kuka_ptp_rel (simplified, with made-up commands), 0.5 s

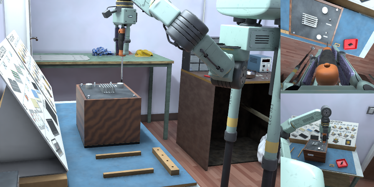R joints -42 114 58 102 58 113 -91, 608 -107 303, 1 1 -100, 31 -95 0, 28. Torso joints 611. Base. Camera 869 1120 441, -25 -94 -24, -97 25 4

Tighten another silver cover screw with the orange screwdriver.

PTP_REL {A1 -0.60, A2 -0.17, A3 -0.30, A4 0.22, A5 -0.05, A6 0.22, A7 54.25}
GRIP(0.0)
